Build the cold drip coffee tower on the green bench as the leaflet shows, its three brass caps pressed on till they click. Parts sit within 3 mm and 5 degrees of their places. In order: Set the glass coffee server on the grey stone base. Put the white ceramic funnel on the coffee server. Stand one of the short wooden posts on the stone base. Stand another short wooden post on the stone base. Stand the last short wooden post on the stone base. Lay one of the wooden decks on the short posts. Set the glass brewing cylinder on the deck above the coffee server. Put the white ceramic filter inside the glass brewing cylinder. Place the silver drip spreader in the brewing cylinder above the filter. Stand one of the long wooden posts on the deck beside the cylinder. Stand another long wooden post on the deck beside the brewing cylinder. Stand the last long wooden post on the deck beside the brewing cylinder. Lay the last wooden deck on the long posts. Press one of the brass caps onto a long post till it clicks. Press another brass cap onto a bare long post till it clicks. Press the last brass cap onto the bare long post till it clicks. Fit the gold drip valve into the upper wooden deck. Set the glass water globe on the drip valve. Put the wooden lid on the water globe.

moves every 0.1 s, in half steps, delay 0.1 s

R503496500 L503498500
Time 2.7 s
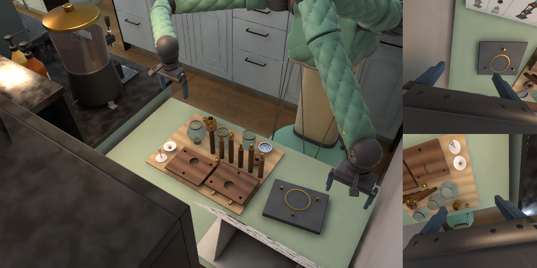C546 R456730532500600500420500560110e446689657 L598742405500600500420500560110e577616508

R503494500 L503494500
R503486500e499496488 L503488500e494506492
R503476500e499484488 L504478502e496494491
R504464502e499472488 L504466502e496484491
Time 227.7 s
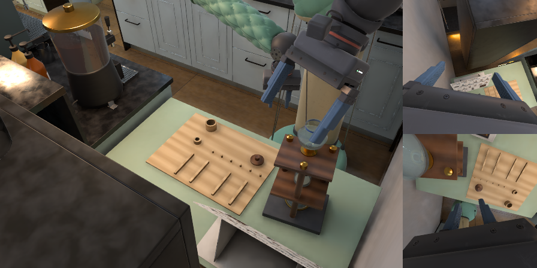C546 R548701469500600499401500512036e471613566 L528600351451581467451506587110e591555494

R479578540
R484580533
R485580528
R487580527
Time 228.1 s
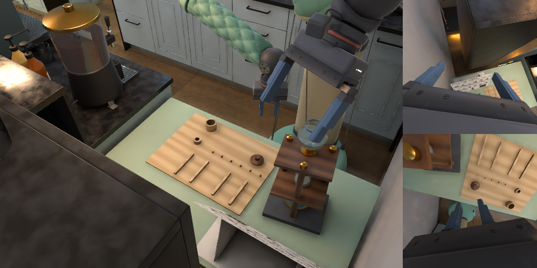C546 R543718477501600500401501512036e468622570 L527600351451581467451506587110e591555494

R489582523
R492582520e503552498
R493582517
R494586516
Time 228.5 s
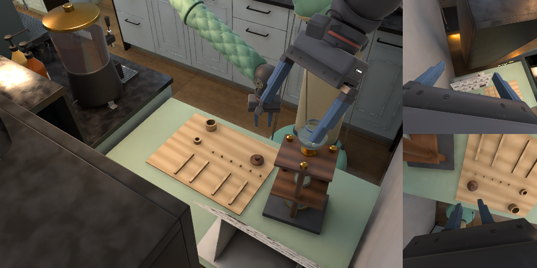C546 R540736481501600500401501512036e467631571 L527600351451581467451506587110e591555494

R497588512
R497586510
R497582507
R499588506
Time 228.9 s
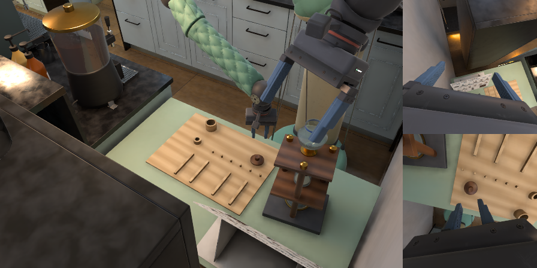C546 R539755484501600500401501512036e469643571 L527600351451581467451506587110e591555494

R501584504e523556484
R501570504
R502556503
R502530503
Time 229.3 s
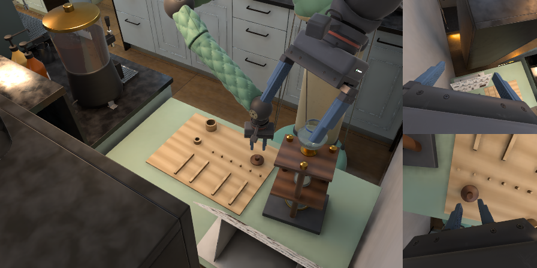C546 R539772484501600500401501512036e472652569 L527600351451581467451506587110e591555494

R501506502
hold
hold
hold
hold
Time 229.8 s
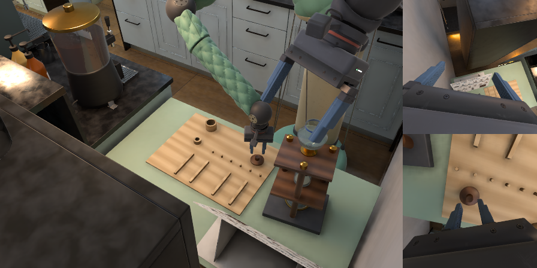C546 R539775484501600500401501512036e472653569 L527600351451581467451506587110e591555494

R503498498
hold
R503496500
hold
hold
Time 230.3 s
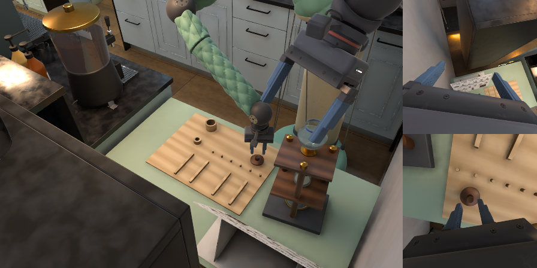C546 R539775484501600500401501512036e472653569 L527600351451581467451506587110e591555494

R501522502
R501544502
R502548503
R501538502
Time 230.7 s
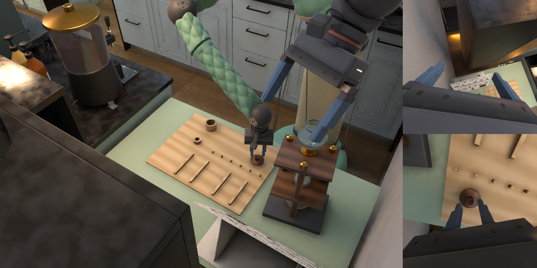C546 R539781484501600500401501512036e474657568 L527600351451581467451506587110e591555493

R501522502
hold
hold
R502496503498500501494
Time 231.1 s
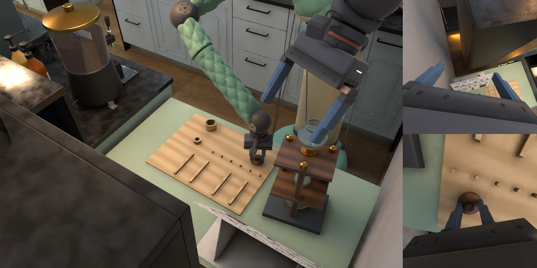C546 R539785484501600500401501512036e475659568 L527600351451581467451506587110e591555494

hold
R501498502
R501498502501500502494
R503498500501500502494
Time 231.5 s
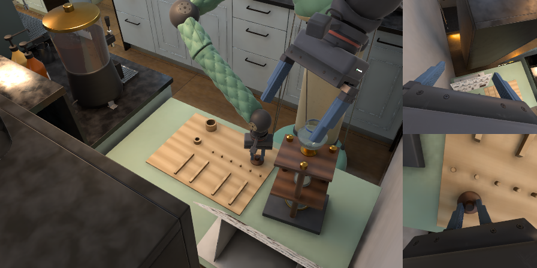C546 R539785484500600500401500512026e475659568 L527600351451581467451506587110e591555493

R503498500500500500494
R501498502500500500494
R502496503500500500494
hold
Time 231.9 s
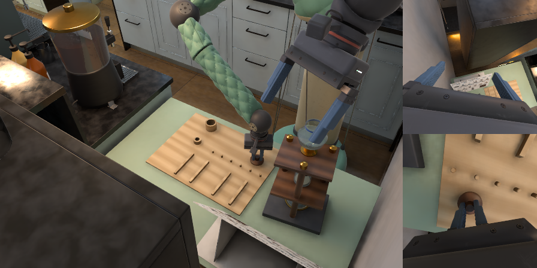C546 R539785484500600500401500512019e475659568 L527600351451581467451506587110e591555494

hold
R501498502500500500494
hold
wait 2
R501470502
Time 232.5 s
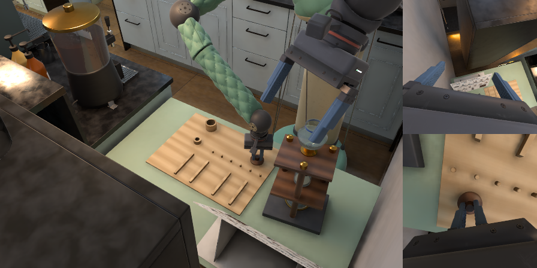C546 R539785484500600500401500512018e475659568 L527600351451581467451506587110e591555494

R503438500
R502410499
R503392498
R504384495
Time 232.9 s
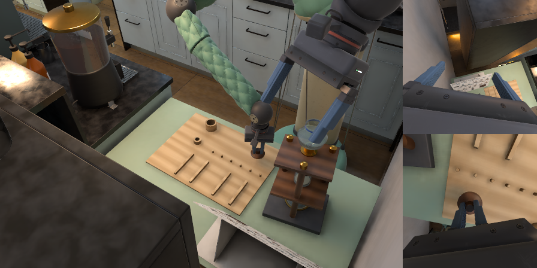C546 R539768484500600499401500512018e471649570 L527600351451581467451506587110e591555494

R508384494e489438498
R509382489e492438496
R510382486e497440492
R513386483
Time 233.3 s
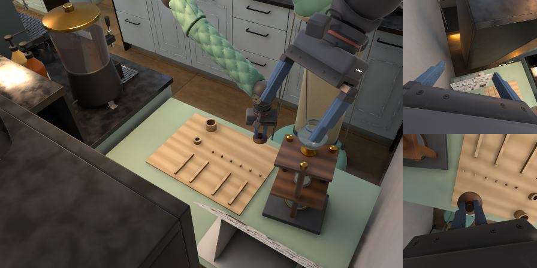C546 R540747482500600500401500512018e469638570 L527600351451581467451506587110e591555494

R515384480
R518386477
R522388472
R526390467
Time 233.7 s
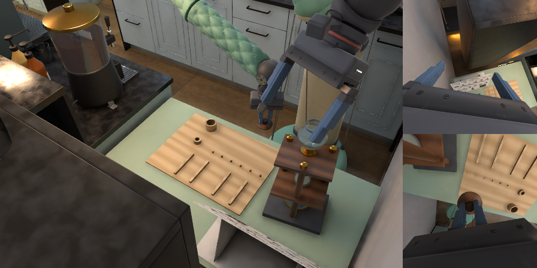C546 R543721476500600500401500512018e469622569 L527600351451581467451506587110e591555494

R526390461e524454468
R529394455e529452465
R533400450
R536406444
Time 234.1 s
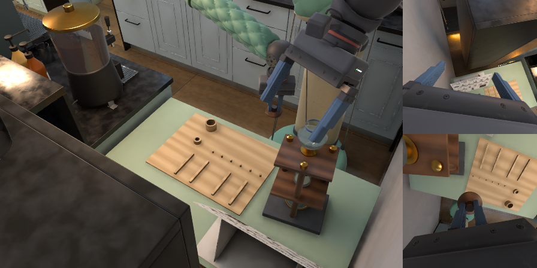C546 R549699467500600500401500512018e474610563 L527601351451581467451506587110e591555494

R539408440
R544414434
R546422430
R550430425e567486432
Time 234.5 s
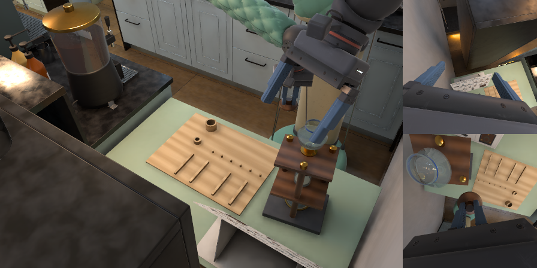C546 R558681453500600500401500512018e483603553 L527600351451581467451506587110e591555494

R551436420e573488430
R550452422e574500432
R544476431e569516438
R531506453e551526454
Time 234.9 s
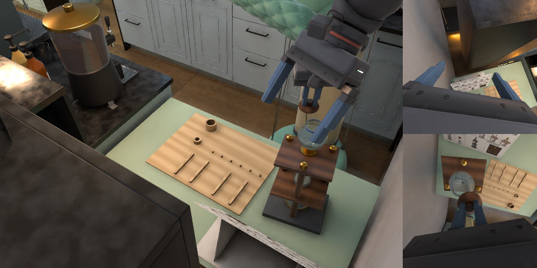C546 R568672436500600501401500512018e498600540 L528601351451581467451505587110e591555494

R517528476
R504524495
R500506503
hold
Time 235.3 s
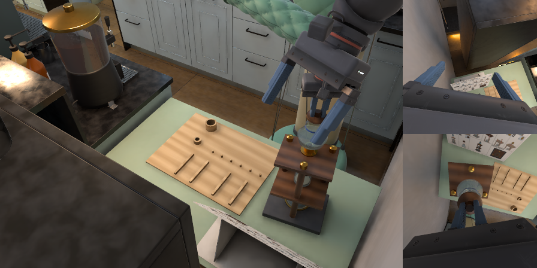C546 R570676432500600500401500512018e501602537 L527601351451581467451506587110e591555494

hold
hold
hold
R501514502
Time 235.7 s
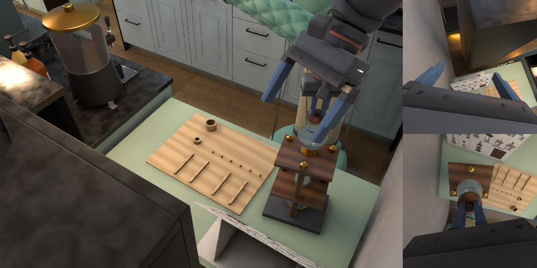C546 R571676432500600500401500512018e501602537 L528600351451581467451506587110e591555494

R501528502
R500528503
R501518504
R499514506
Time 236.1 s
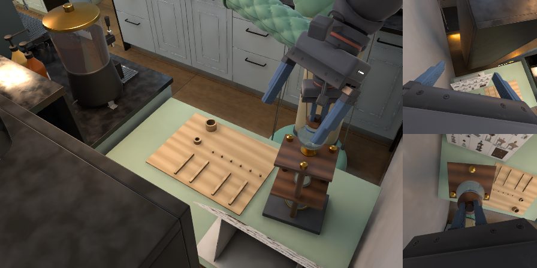C546 R571682432500600500401500512018e501606536 L528601350451581467451506587110e591555494

R501510504
R501504504
hold
R500498503
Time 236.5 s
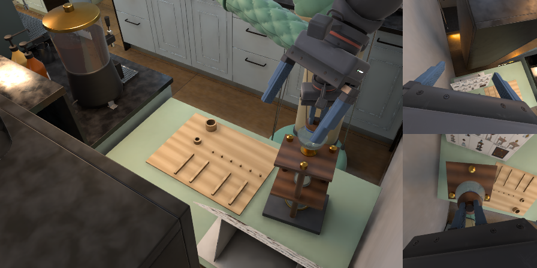C546 R571684432500600500401500512018e501607536 L528600351451581467451506587110e591554494

hold
hold
R501498504500500500518
hold
hold
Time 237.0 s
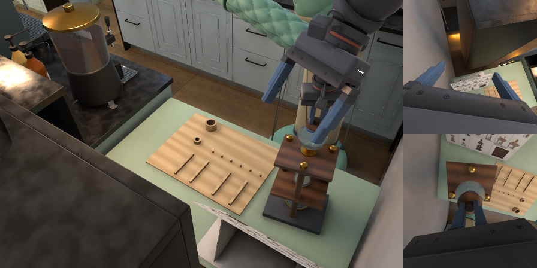C546 R571684432500600500401500512022e501607536 L528600351451581467451506587110e591555494

hold
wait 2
R500490503
R500470503
R493452510500500500510
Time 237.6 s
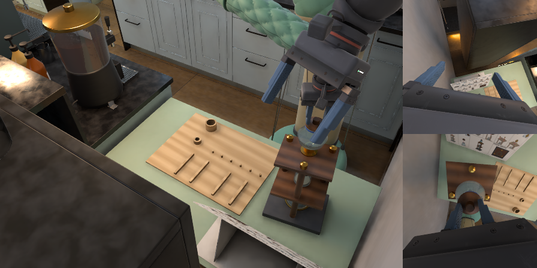C546 R571683432500600500401500512036e501606536 L528601351451581467451506587110e591555494

R474442526
R451448542499500498518
R435462557e444488550
R425480564500500500510
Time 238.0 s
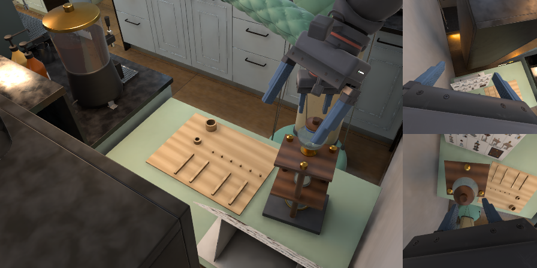C546 R564673438500600500401500512056e492600545 L528600351451581467451505587110e591554494

R425490564
R427496562500500500510
R428498561
R433498558500500500505
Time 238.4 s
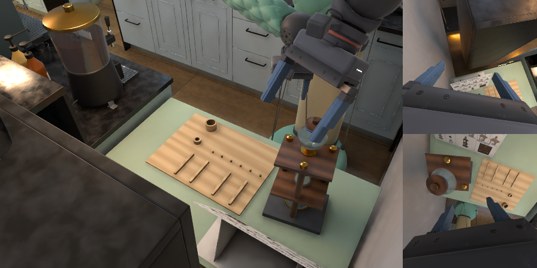C546 R548671451500600499401500512076e479599559 L527600351451581467451506587110e591555494

R449496546
R464496533e480506524
R483496517e497506502
hold
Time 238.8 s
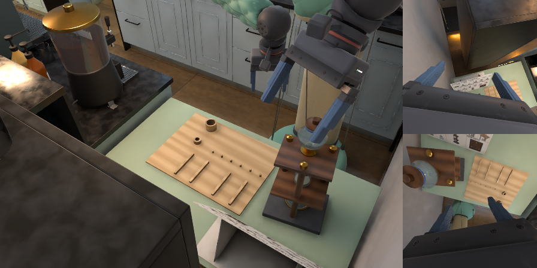C546 R538671459500600499401500512081e473598567 L527600351451581467451506587110e591555494

hold
R504498499
hold
hold
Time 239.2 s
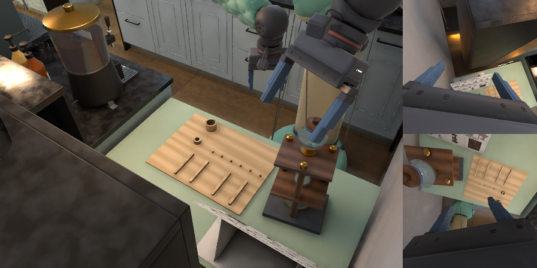C546 R537672459500600500401500512081e473598567 L527600351451581467451506587110e591555494

hold
hold
hold
hold
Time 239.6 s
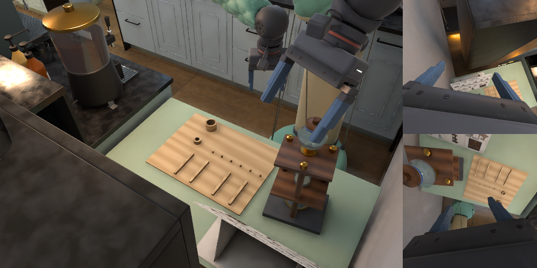C546 R537671459500600500401500512081e473598567 L527600351451581467451506587110e591555494

hold
hold
hold
hold
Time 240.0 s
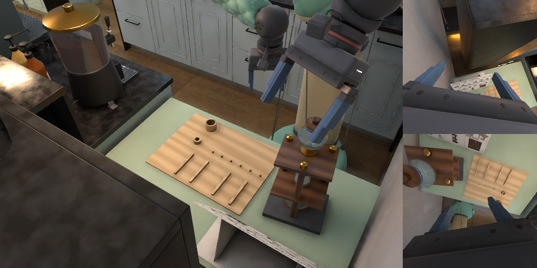C546 R537672459500600500401500512081e473598567 L527600351451581467451506587110e591555494

hold
hold
hold
hold
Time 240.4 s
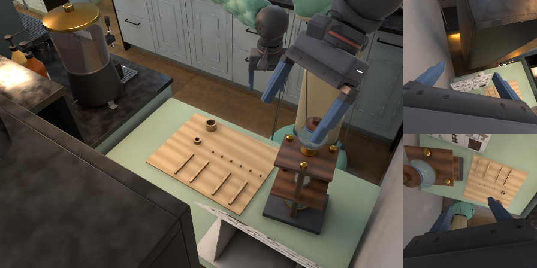C546 R537672459500600500401500512081e473598567 L527600351451581467451506587110e591555494

done
